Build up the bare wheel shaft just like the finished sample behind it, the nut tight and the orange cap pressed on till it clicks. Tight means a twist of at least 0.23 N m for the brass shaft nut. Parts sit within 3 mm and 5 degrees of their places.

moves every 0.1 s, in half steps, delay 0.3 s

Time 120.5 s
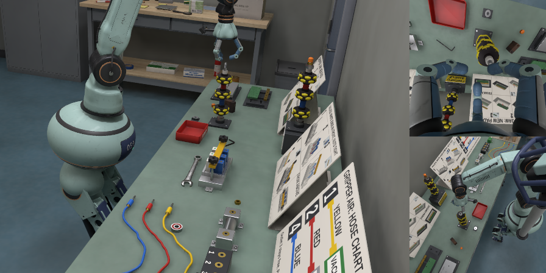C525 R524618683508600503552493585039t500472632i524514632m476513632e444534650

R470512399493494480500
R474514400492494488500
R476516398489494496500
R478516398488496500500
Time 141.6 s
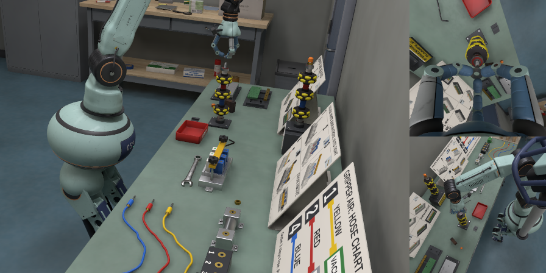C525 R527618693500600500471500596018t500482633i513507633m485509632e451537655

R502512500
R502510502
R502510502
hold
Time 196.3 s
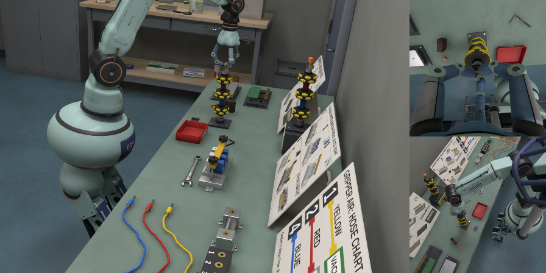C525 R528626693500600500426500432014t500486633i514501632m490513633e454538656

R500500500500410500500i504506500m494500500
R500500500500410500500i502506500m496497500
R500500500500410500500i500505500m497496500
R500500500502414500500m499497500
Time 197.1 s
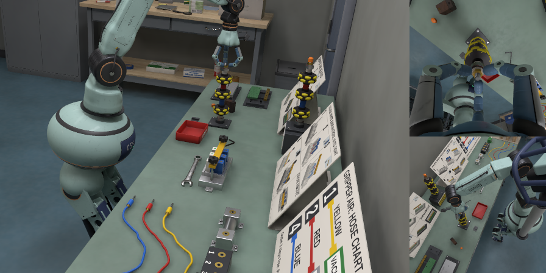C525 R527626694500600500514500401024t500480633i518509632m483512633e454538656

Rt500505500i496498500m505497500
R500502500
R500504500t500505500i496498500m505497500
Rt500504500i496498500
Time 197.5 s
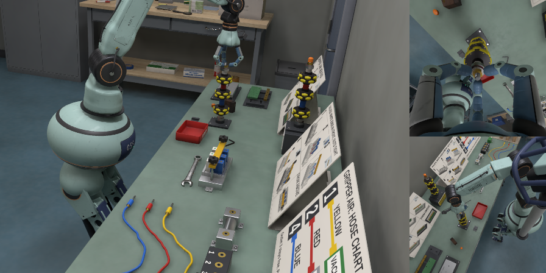C525 R527626694500600500522500402024t500480633i518510632m482510633e454538656

Rt500504500i496498500m500500499
Rt500498500i496498500
R502502500500504500500t500504497i494497496m507495495
R500502500500520500500t500507494i491494492m512493492
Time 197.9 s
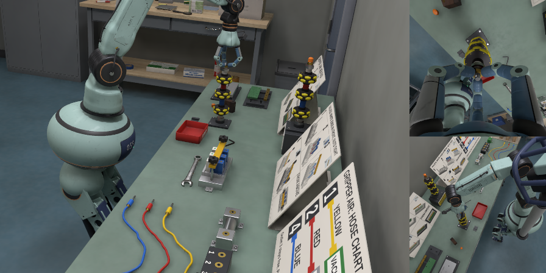C525 R527627694500600500522500402014t500486633i513507633m487508633e454538656

R500502500500536500500t500505497i495497496m509495496
R500500500500528500500i494497496
Rt500506497i493497495m508493495
Rt500506496i492497494m508493494
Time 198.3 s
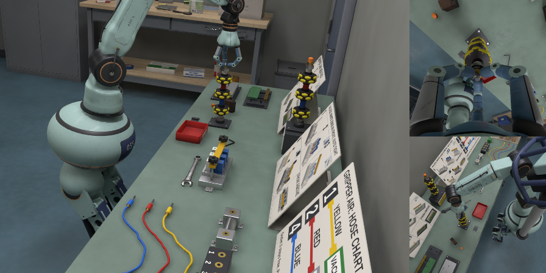C525 R527627693500600500511500401012t500486632i512506632m487508632e454538656

Rt500507496i491497494m509492493
R502502500500504500500
R502502500500532500500t500508495i490496493m510491492
R500502500500564500500
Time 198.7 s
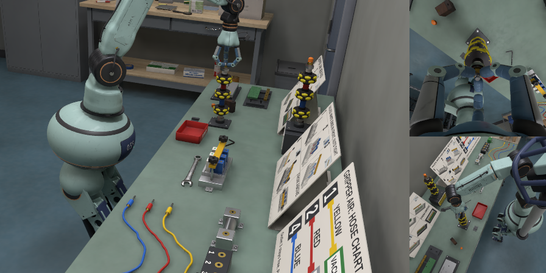C525 R527627693500600500503500400012t500486632i512506632m488508633e454538656

R502502500500578500500i488496492m511490491
R502502500500580500500t500509494i486496491m511488490
R500504500498580500500i485497490m511485489
R500504500498576500500t500510493i483498489m510483488
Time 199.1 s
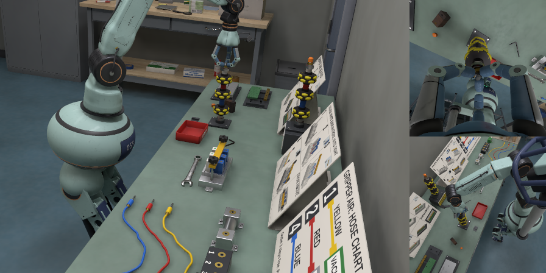C525 R527627693500600500471500404013t500486632i513505632m489510633e453538656

R500504500500548500500t500511493i482500489m510481488
Ri481501488m509479486
R500502502500504500500t500512492i481503488m510477486
hold
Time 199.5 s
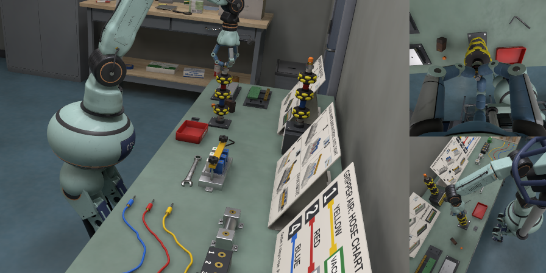C525 R528627693501600500426500433013t500486632i514501632m491514632e453538656

Rt500510493i485500490m510482488
Rt500503498i495500497m504494497
R499500504500494500500t500499500i501501500m499500500
R500500502500462500500t500496500i503502500m497502500
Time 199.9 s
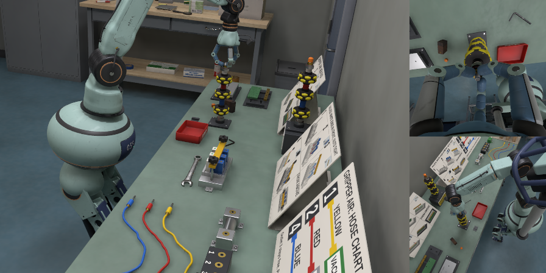C525 R528627693500600500423500436013t500486632i514500632m491514632e453538656

R500500502500428500500t500494500i504503500m495503500
R500500500500410500500i504506500m494499500
R500500500500408500500i502507501m495496500
R500500500500408500500m496496500
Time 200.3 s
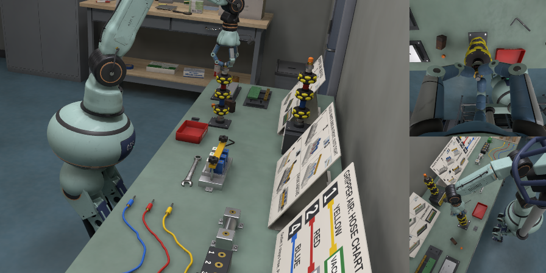C525 R527627693500600500438500422017t500484632i516501632m490515632e453538656

R500500500500414500500m497497500
R500500500500448500500i500502500
R500500500500482500500
hold
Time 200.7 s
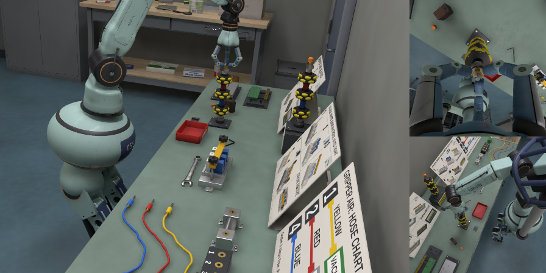C525 R527627694500600500502500400024t500480632i518508632m484512632e454538656

hold
Rt500505500i496498500m504497500
R500502500
Ri496498500m504497500
Rt500504500i496498500m504497500
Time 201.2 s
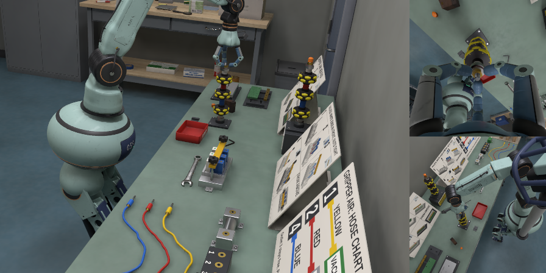C525 R527627693500600500518500402024t500480632i518510632m482511632e454538656

Ri496498500m499500500
R500502500500506500500t500498500i496498500m499501500
R500502500500530500500t500503498i495497497m506497496
R500502500500556500500i495497496m508496496
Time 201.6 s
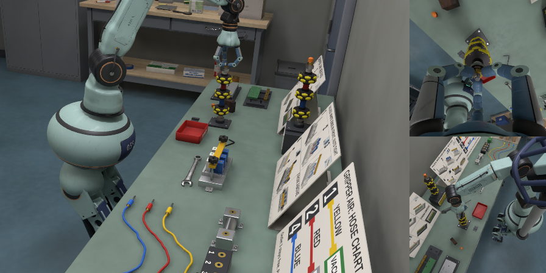C525 R527627693500600500517500402015t500485632i513507632m486508633e454538656

R500500500500568500500i496498497m506497497
R500502500500564500500i496499498m504496498
R500502500500540500500t500503498i494499497m504494497
Rt500504498i493500496m504492496
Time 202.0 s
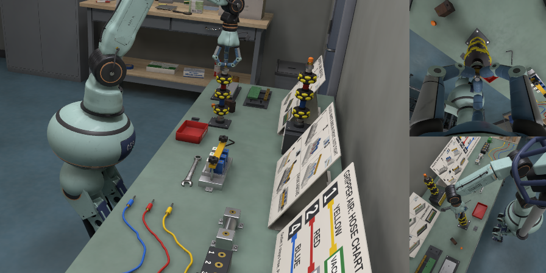C525 R527627693500600500495500400012t500486632i511506632m487508632e454538656

Ri492500495m505492495
Ri491500495m506491495
R500504500500506500500t500505497i490500494m506490494
R500504500500530500500
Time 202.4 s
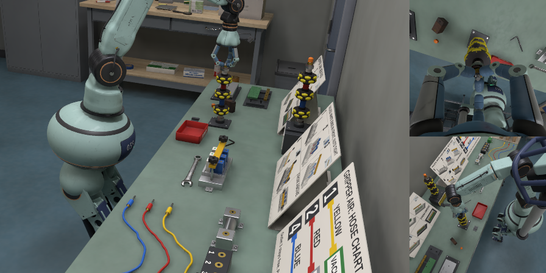C525 R527627693500600500465500406013t500486632i513505633m488510633e453538656

R500502500500554500500t500507496i488499493m507489493
R500502502500566500500i487500493m508487492
R500504502500564500500i486500492m508485491
R500504502500540500500t500508495i485502491m508483490
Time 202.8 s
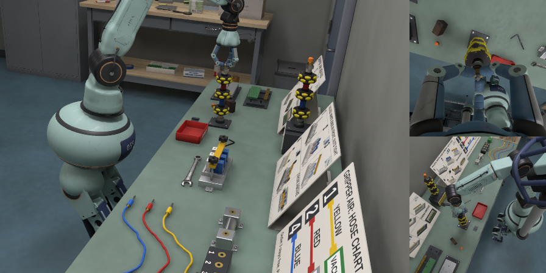C525 R527627693500600500456500410014t500486632i513504632m488511633e453538656

R500502502500516500500t500509495i484503491m508481490
Rt500509494i483504491m508480489
R499502504i482504490m508479488
Rt500507495i486501492m509485490
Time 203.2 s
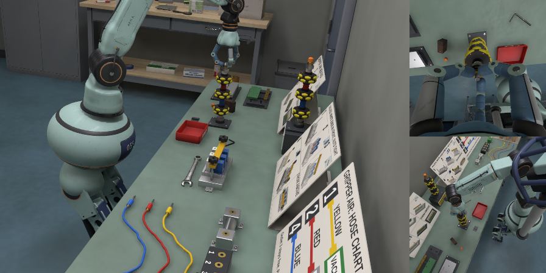C525 R528627693500600500424501435014t500486632i514501632m490514632e453538656

R499500504t500503499i495501498m503495498
R499500504498492500500t500499500i501501500m499500500
R499498504498460500500t500496500i503502500m497502500
R499500504500426500500t500494500i505503500m495503500
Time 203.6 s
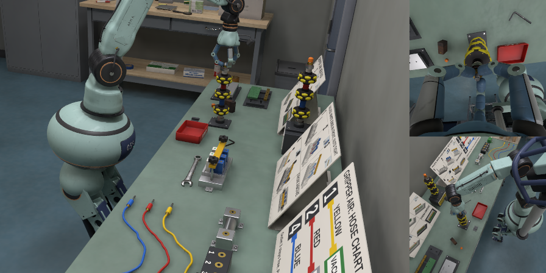C525 R528627693500600501423501436014t500486632i514501632m490514632e453538655

R500500500502412500500i504506500m495499500
R500500498500408500500i502506500m496497500
R500500500500408500500t500499500i500505500m497496500
R500500502500416500500m498497500
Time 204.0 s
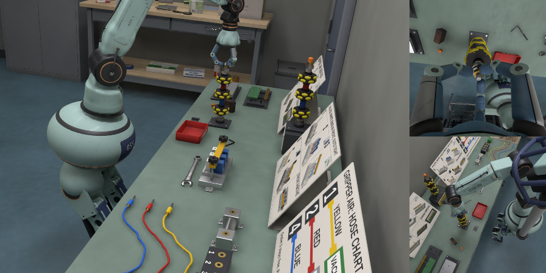C525 R527627694500600500451500413022t500482632i517503632m487516632e454538656

R500500500500448500500
R500500498500482500500i500501500
Rm500499500
hold
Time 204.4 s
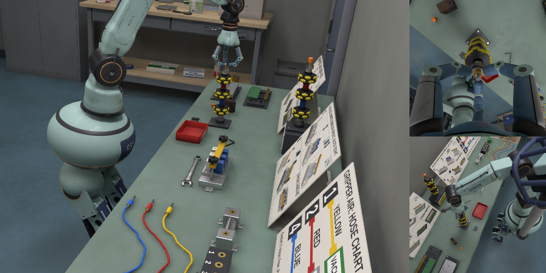C525 R527626694500600500513500401024t500480632i518509632m483511633e454538656

Rt500505500i496498500m504497500
hold
R500502500t500504500i496498500m504497500
Rt500504500i496498500m504497500
R500502500i496498500m501500500
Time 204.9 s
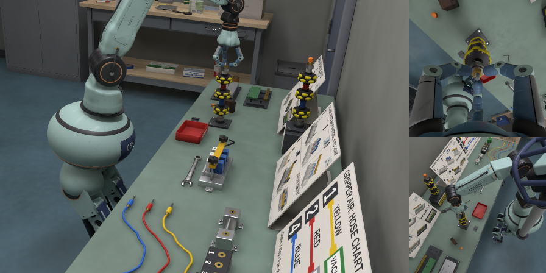C525 R527627693500600500517500401022t500481632i517509632m483510633e454538656

Rt500499500i496498500
R500502500500506500500t500500499i499500500m502499499
R500502500500542500500t500503498i496498497m506496496
R500502502500574500500
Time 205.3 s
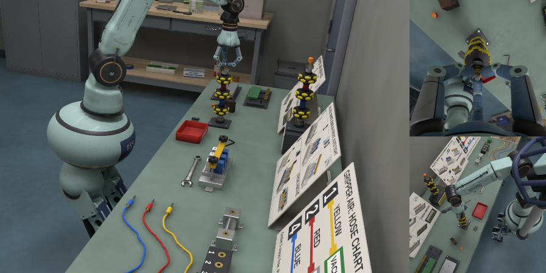C525 R527627693500600500516500401013t500486633i512507632m487508633e454538656

R500502502500556500500m505497497
Rm504496497
Rt500504498i494498497m504494497
Ri493498496m505493496
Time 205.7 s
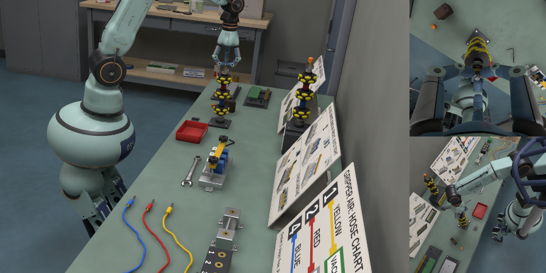C525 R527626693500600500487500401012t500486632i512506632m488508632e453538656

R502504500500506500500
R502504500500536500500t500505497i491498495m506492495
R502504500500566500500
R502504502500580500500t500507496i489498494m508490494
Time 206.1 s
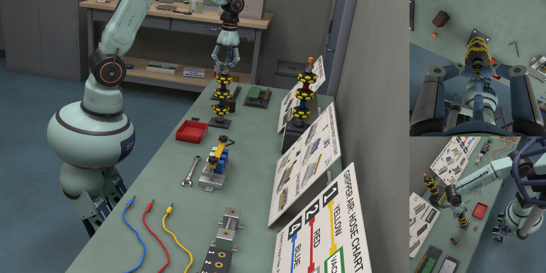C525 R527626693500600500478500402013t500486632i513506632m488509632e453538656

R500504502500578500500i488499493m508488493
R500504502500550500500t500508495i486500493m508485492
Ri485502492m507483491
Ri484503492m507482491
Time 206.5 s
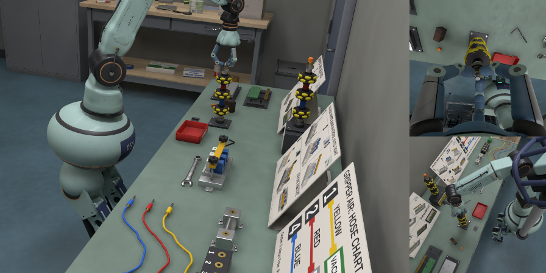C525 R527626693500600500441500419014t500486632i514503632m489512633e453538656

Rt500509494i483503491m508481490
Rt500507495i488500493m508487492
R499502504t500502499i495501498m503495498
R499500504500494500500t500499500i501501500m499500500
R499500504500462500500t500496500i503502500m497502500
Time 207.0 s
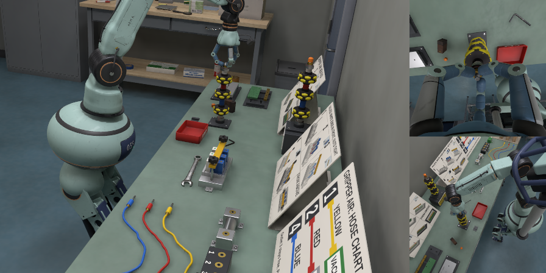C525 R528626693500600500425500434014t500486632i514501632m490514632e453538656

R500500502500428500500t500494500i505503500m495503500
R500500500500412500500i504505500m495499500
R500500498500408500500i502506500m496497500
R500500500500408500500i500505500m497496500
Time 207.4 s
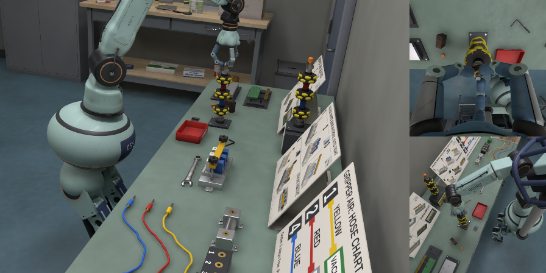C525 R527626694500600500440500420018t500484632i516503632m489515632e453538656

R500500500500416500500m498497500
R500500500500446500500
hold
hold
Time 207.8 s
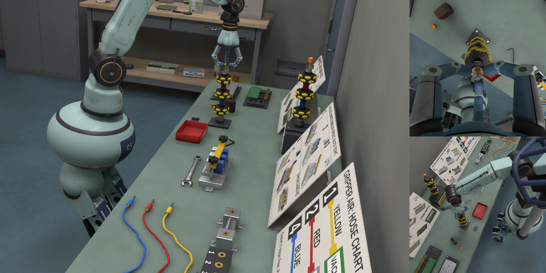C525 R527626694500600500504500400024t500480632i518509632m484512632e454538656

hold
R500502500t500505500i496499500m504497500
R500504500
Rt500504500m504497500
Rt500504500i496498500m504497500
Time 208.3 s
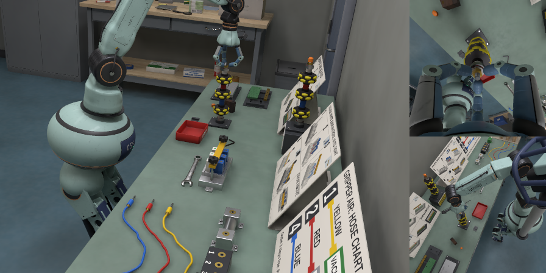C525 R527626693500600500519500402024t500480632i518509632m483510632e453538656

Rm499500500
R502500500500504500500t500498500i496498500
R502502500500526500500t500500499i500500501m501499499
R500502500500552500500t500504497i497498497m507496496
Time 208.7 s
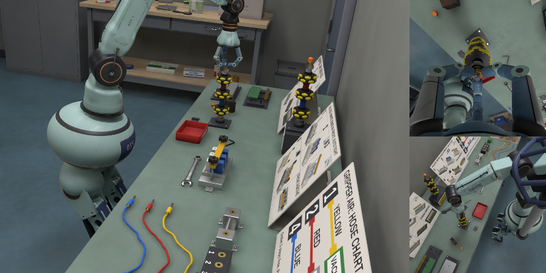C525 R527627693500600500519500402014t500485633i513508632m487508633e454538656

R498500500500564500500t500504498i497498497
R500500500500560500500
R502502500500536500500i496499498
Rt500504498i494499497m505494497
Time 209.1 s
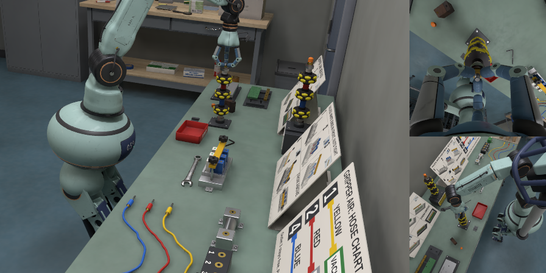C525 R527627693500600500493500400012t500486632i512507632m487508632e454538656

Ri493499497m505493496
Rt500505497i492499496m506492495
R502502500500506500500
R502502500500532500500t500506497i491498495m507491494
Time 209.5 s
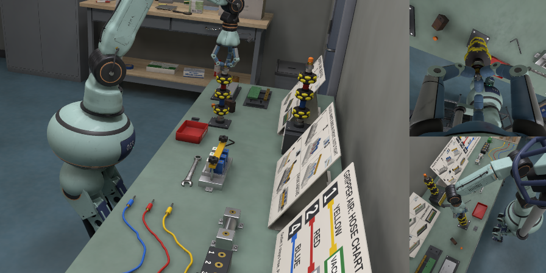C525 R527627693500600500471500404013t500486632i513506632m488510633e454538656

R502502500500560500500
R500502500500574500500t500507496i489499493m508489492
R500504500500572500500i487500493m508486492
R500504502500544500500t500508495i485501492m508484491
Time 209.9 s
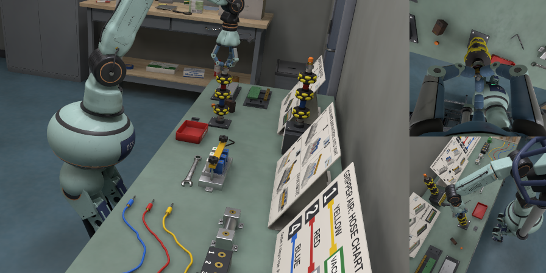C525 R527627693500600500455500411014t500486632i514505632m488511633e454538656

R500502502498516500500i484503492m508482490
Rt500509494m508481489
R499502504500500500500t500510494i483504491m508480489
Rt500510493i482504490m509479488
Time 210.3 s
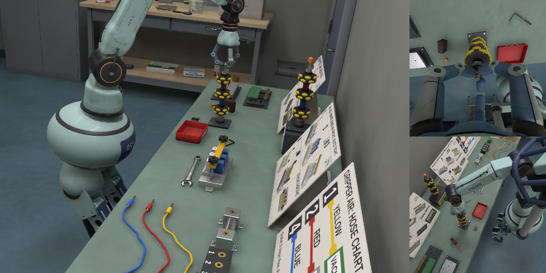C525 R527627693500600500423501436014t500486632i514501632m490514633e453538656

Rt500508495i486501492m509485490
Rt500503499i495501498m503495498
R499500504500494500500t500499500i501501500m499500500
R499500504500460500500t500496500i503502500m497501500
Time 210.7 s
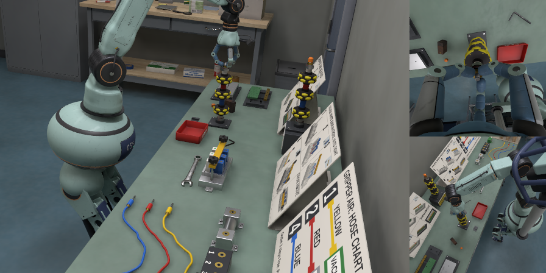C525 R528627693500600500423500436014t500486632i514501632m489514633e454538656

R500500502500426500500t500494500i505503500m495502500
R500500500500410500500
R500500500500408500500i502504500m497498500
R500500500500410500500t500499500i500505500m497496500
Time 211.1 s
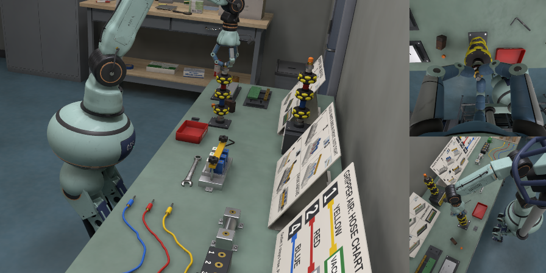C525 R527627694500600500437500422018t500484632i516503632m488514633e454538656

R500500500500414500500m498496500
R500500500502446500500i499503501
Rm499498500
R500500500500498500500
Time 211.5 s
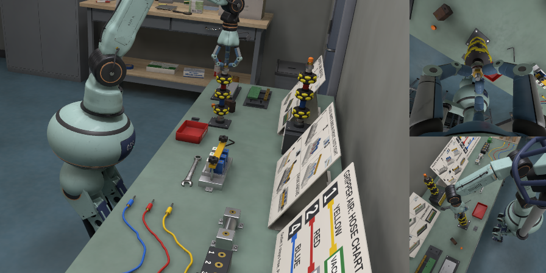C525 R527627694500600500501500400024t500480632i518508632m484512633e454538656

hold
R500500500t500505500i495498500m504497500
hold
R500502500i495497500m505497500
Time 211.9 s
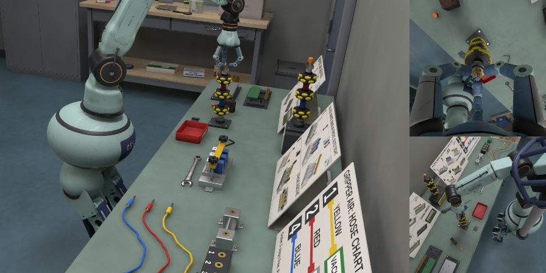C525 R527627694500600500517500401024t500480632i518510633m482510633e454538656

Rt500504501i495497500m505498500
R500502500i495497500m500500499
Rt500499500i499499499m502499499
R500504500500506500500t500502497i495497495m506497496
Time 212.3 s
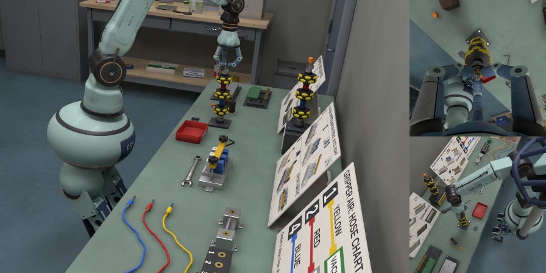C525 R527627694500600500517500401014t500485632i513507633m486508633e454538656

R500502500500532500500
R500502500500560500500
R500502500500572500500i495498497
R500502502500568500500i495499498
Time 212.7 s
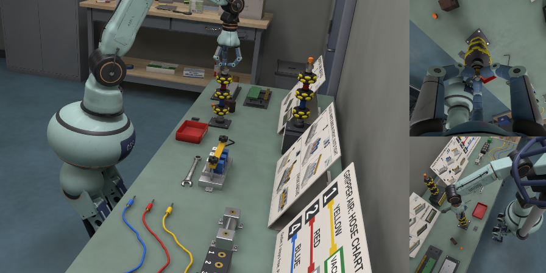C525 R527627693500600500512500401013t500486632i512506633m487508633e454538656

R502502502500542500500t500503499m504494497
R502504502500516500500t500504498i492500496m504492496
R500504502i491500496m505490495
Rt500505497i490500495m506489494
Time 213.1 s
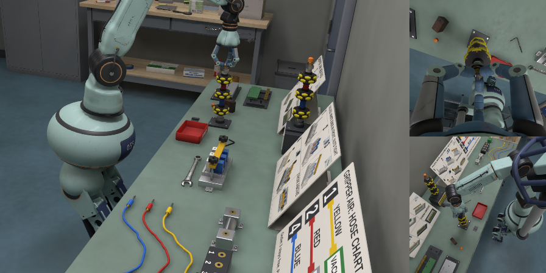C525 R527626693500600500464501407013t500486632i513505633m488511633e453538656

R500504502500504500500
R500504502500524500500t500506497i488499494m507488493
R500504502498548502500
R500504502498558502500t500507496i486500493m507485492
